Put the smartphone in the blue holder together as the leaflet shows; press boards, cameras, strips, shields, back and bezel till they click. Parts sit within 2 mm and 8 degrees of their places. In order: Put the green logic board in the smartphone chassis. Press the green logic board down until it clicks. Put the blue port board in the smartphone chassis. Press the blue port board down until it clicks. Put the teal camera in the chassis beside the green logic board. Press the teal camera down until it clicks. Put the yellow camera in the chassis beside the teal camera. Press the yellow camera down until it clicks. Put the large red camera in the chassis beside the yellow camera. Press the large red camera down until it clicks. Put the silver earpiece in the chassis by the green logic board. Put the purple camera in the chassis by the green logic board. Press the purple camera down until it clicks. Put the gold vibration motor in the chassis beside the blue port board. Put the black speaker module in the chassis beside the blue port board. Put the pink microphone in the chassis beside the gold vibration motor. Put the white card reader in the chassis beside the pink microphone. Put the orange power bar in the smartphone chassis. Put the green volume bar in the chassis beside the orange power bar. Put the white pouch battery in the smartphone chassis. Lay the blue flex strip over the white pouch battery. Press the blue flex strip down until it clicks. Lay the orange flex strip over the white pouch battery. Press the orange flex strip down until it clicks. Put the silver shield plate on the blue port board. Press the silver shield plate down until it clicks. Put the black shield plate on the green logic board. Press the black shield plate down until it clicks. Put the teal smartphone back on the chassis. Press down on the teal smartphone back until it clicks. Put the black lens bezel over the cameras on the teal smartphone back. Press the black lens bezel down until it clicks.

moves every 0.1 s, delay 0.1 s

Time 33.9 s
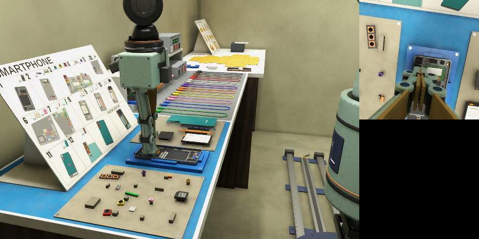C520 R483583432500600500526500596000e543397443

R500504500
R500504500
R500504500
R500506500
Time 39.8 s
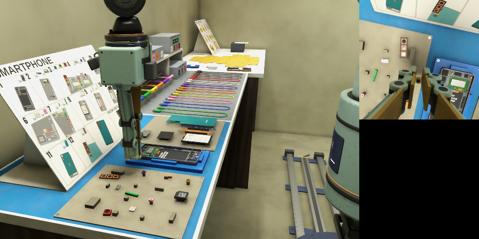C520 R475579421500600498520502598011e543398437

R505509529502505500500
R503511520502503500500
R501510510
R500507503
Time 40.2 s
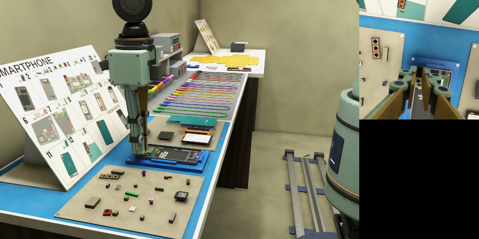C520 R477582432500600499526501597011e541398444

hold
hold
hold
R500500500500501500500
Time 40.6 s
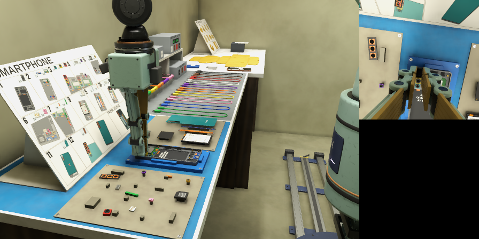C520 R477583432500600500526500597011e540399444

hold
hold
R500500500500500500503
hold
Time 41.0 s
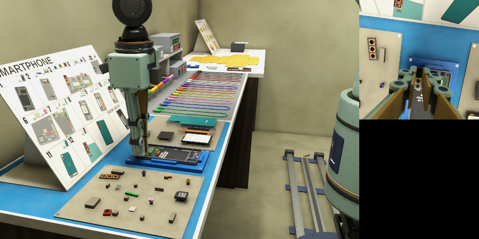C520 R477584432500600500527500596011e540399444

R500499500
R500498500
R502498501500500500486
R505499503
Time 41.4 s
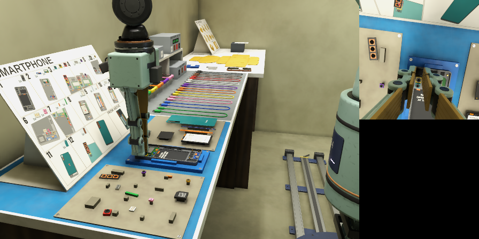C520 R477583432500600500527500596014e540399444

R506500504
hold
R501501501
R500503500
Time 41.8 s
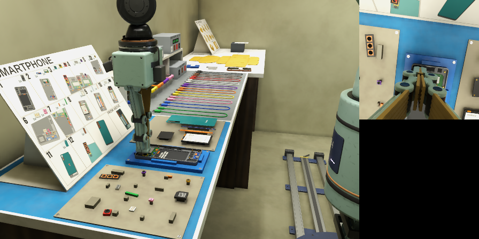C520 R479583433500600499527501596000e541398445

R500504500
R499504500
R499504500
R500506500
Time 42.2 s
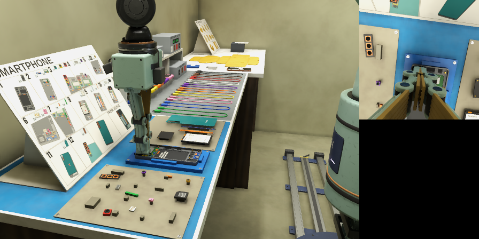C520 R479584434500600500527500596000e540399444

R500507499
R500508500
R500509500
hold
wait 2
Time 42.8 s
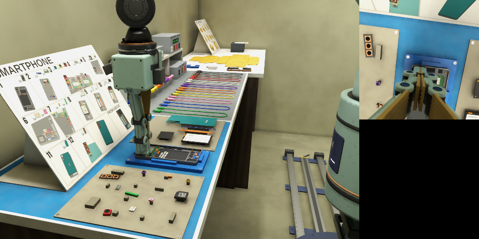C520 R479584434500600499527501596000e540399444

R500503500
R499497498
R497491487500498500500
R495487474500497500522
R492489461501496500500
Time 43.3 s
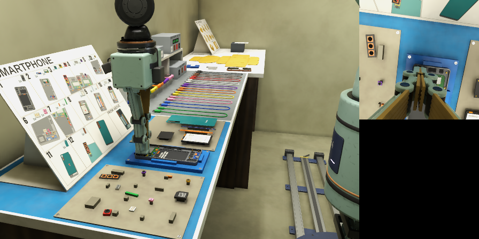C520 R478583432500600499526501597000e541399444

R490493452501494500500
R489497447500493500500
R489499446499494501500
R488501446499494501500
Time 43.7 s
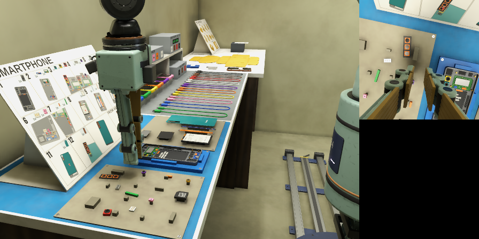C520 R475579413501600501518499598022e542400432

R489503447499494500500
R489506449498494500500
R490507453498494501500
R492510461498495501500
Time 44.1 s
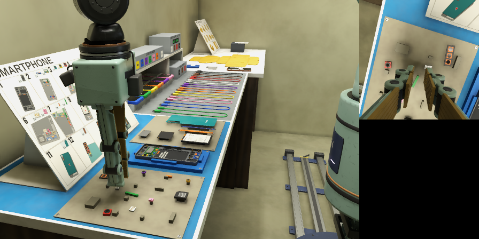C520 R470580391501600501510498599022e540406419

R493511469498496501500
R495511481
R498511489
R499507496
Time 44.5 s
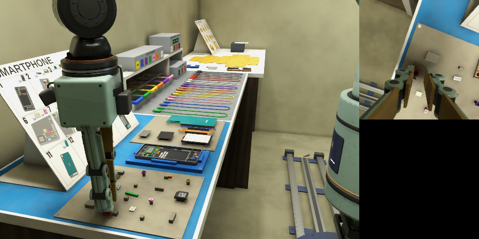C520 R467585377501600501504499600022e538412410

hold
R500499501499499500500
hold
hold
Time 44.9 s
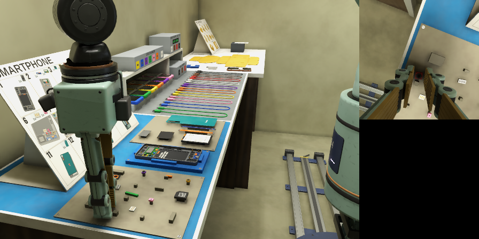C520 R467586376500600500504500600022e537413410

hold
R500502500500501500500
R500502500500502500500
R500503500
R500502500
